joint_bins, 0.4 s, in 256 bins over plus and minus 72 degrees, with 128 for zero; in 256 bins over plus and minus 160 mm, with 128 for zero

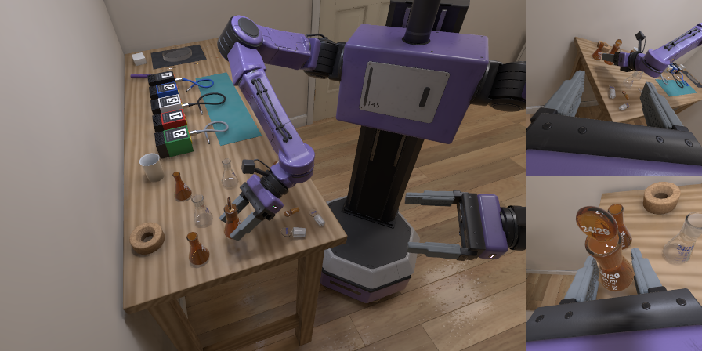R joints 122 32 42 108 24 88 94, 618 -257 74, 70 -47 -54, -56 -83 0, 47. L joints 134 44 30 100 56 -54 94, 558 95 205, 20 -96 -17, -92 -25 30, 80. Torso joints 630. Camera 958 33 647, -63 -36 -69, -45 89 -6

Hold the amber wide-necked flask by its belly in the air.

138 146 128 142 126 106 114 102 135 108 134 129 127 146 130 185 128
